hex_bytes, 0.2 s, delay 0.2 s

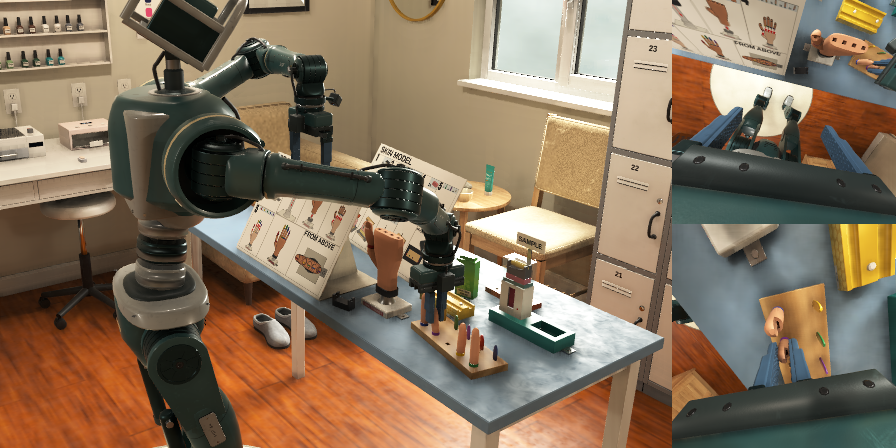R 222 749 1459, 0 100 -1, 91 0 42, 15. L -55 450 1621, 0 100 0, 59 0 -81, 110. Base. Camera 806, 0 35 94, 100 -1 0

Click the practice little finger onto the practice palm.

7FF7FF6C9801801964FFE80080080080080080000E800800800
